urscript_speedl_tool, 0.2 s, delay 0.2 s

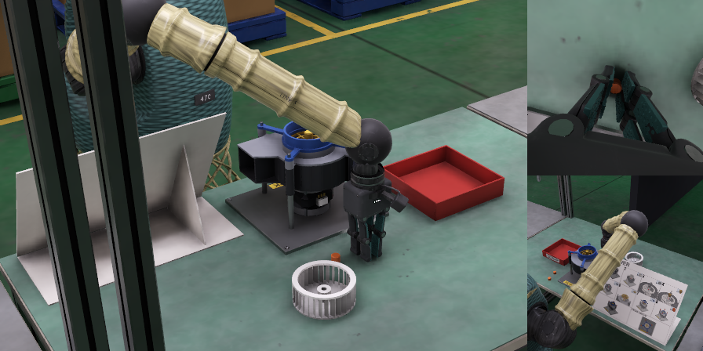R 160 967 1436, 0 100 0, -82 0 -57, 15. Base. Camera 987, -2 49 87, 100 4 0

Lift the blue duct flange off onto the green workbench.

speedl(in_tool([0.000, 0.000, 0.000, 0.00, 0.00, 0.00]), a=5)
rq_move(183)
set_base([0.000, 0.000, 0.00])
